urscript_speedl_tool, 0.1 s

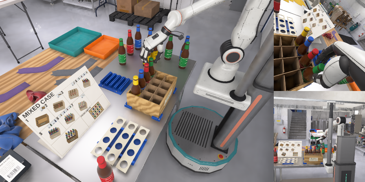R 96 643 899, -2 100 1, -96 -2 -28, 36, tips 21 39 176, 34 95 178, 9 96 178, -14 57 86, -31 56 79. Base. Camera 859, 0 71 70, 100 0 0

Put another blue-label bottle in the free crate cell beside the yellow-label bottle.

speedl(in_tool([-0.006, 0.006, -0.095, 0.00, 0.00, 0.00]), a=5)
rq_move(179)
set_thumb([-0.001, -0.013, 0.000])
set_index([0.000, 0.016, 0.000])
set_middle([0.003, 0.020, 0.000])
set_ring([0.000, 0.000, 0.000])
set_little([0.006, 0.003, 0.012])
set_base([0.000, 0.000, 0.00])
